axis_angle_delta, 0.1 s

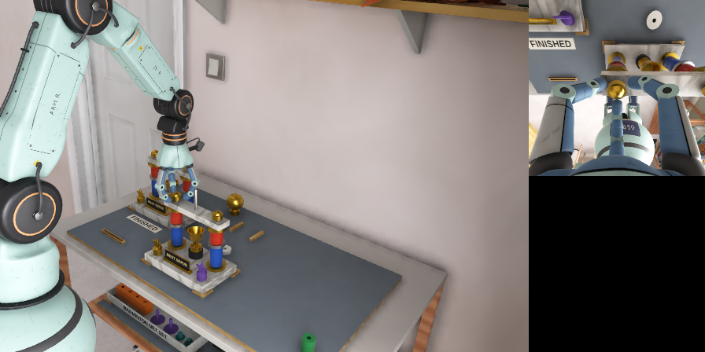R 396 39 198, 0 0 -100, -50 -86 0, 38, tips 0 -27 147, 24 13 147, -23 14 147. Base. Camera -352 -782 754, 74 53 -41, 60 -80 6

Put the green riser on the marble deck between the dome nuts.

position: 0.0 0.0 0.6; gripper: 3.8; thumb: 0.0 0.0 0.0; index: -0.1 0.1 0.0; middle: 0.0 0.0 0.0
base: 0.0 0.0 0.0
